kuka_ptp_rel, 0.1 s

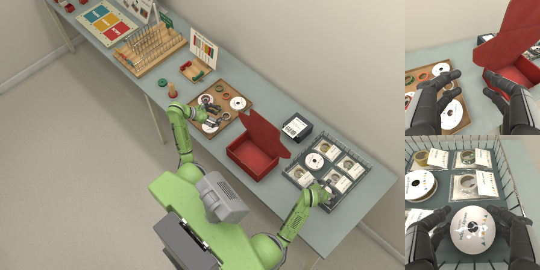R joints -9 -25 71 73 23 -95 126, 601 -142 30, 66 0 -75, 0 -100 0, 65, tips 18 -47 147, 18 34 146, -18 49 146, -18 -49 147. L joints 61 1 68 70 125 -150 106, 461 460 205, 74 -35 -57, -43 -90 1, 42, tips 18 29 147, 18 -29 146, -18 -29 146, -18 29 146. Torso joints 574. Base. Camera -215 -376 1789, 29 44 -85, 74 -67 -9

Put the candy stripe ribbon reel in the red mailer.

R: PTP_REL {A1 0.03, A2 0.12, A3 0.23, A4 -0.11, A5 0.16, A6 -0.33, A7 0.09}
R: GRIP(75.0)
R: SET_index({index_x 0.0, index_y 6.5, index_z 0.4})
R: SET_middle({middle_x 0.0, middle_y 5.8, middle_z 0.2})
R: SET_ring({ring_x 0.0, ring_y -5.5, ring_z 0.2})
